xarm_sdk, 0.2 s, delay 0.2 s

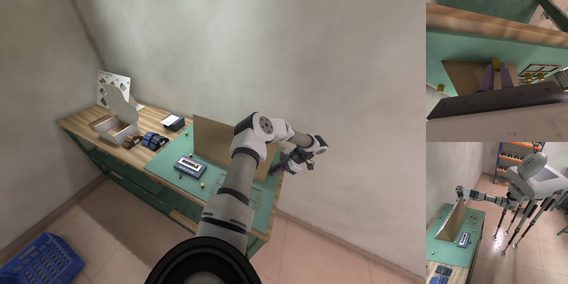R 636 -386 872, 11 49 -86, -98 21 -1, 15. Base. Head -9 43. Camera 252 -13 1479, 72 -11 -68, -15 -99 0
arm.set_servo_cartesian([636.5, -385.9, 871.9, -179.6, 30.4, -102.1])
arm.set_gripper_position(116)
base.move(0.0, 0.0, 0.0)
head.move(-8.6, 42.9)

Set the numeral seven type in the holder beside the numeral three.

arm.set_servo_cartesian([609.9, -380.3, 953.9, -179.8, 30.0, -104.4])
arm.set_gripper_position(59)
base.move(-0.1, -0.2, 0.0)
